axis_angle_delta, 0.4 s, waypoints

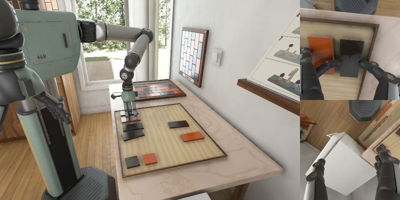R 469 -291 290, 0 0 -100, 0 100 0, 126, tips 0 -75 145, 23 74 147, 0 74 147, -23 74 147. L 314 259 17, 1 0 -100, -71 71 -1, 42, tips 0 31 130, 23 -97 134, 0 -29 131, -23 -96 134. Base. Camera 860 -426 520, -46 77 -44, 86 51 0

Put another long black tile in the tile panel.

right position: 0.0 0.1 0.0; rotation: -0.23 -0.97 -0.02 0.1
left position: -0.2 2.2 4.0; rotation: 0.53 0.50 -0.69 0.6; gripper: 2.7; thumb: 0.0 -1.0 -0.4; index: 0.0 0.5 0.4; middle: 0.0 1.3 -0.5; ring: 0.0 0.6 0.5
base: 0.0 0.0 0.0
